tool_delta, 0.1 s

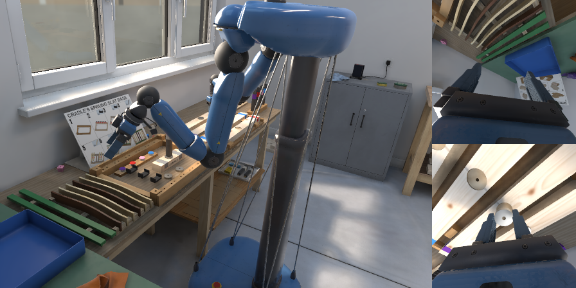R 36 706 1999, 0 100 0, -85 0 -53, 37. L -327 509 1031, -57 82 -12, 21 0 -98, 94. Base. Camera 790, 3 41 91, 100 -7 0

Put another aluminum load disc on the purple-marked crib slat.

R499501511500500500490 L500500500 B500500500
